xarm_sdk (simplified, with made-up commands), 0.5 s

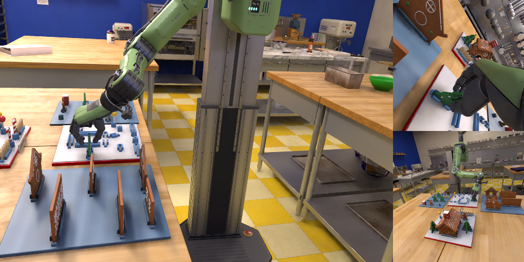R 322 -552 65, -35 -7 -93, 4 -100 6, 22, tips 15 28 124, 23 66 126, 6 65 125, -10 41 65. Base. Camera 1268 -424 471, -91 19 -36, 18 98 8
arm.set_servo_cartesian([321.6, -552.0, 64.8, 176.3, 20.6, 1.3])
arm.set_gripper_position(199)
arm.move_thumb(14.6, 28.1, 124.3)
arm.move_index(23.1, 65.6, 125.9)
arm.move_middle(6.5, 65.5, 125.1)
arm.move_ring(-9.9, 40.6, 65.3)
base.move(0.0, 0.0, 0.0)

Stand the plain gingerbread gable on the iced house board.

arm.set_servo_cartesian([326.9, -555.2, 103.9, 173.7, 21.6, 0.3])
arm.move_thumb(14.5, 28.2, 124.3)
arm.move_index(23.1, 65.7, 125.9)
arm.move_middle(6.5, 64.9, 125.8)
arm.move_ring(-9.9, 40.8, 65.8)
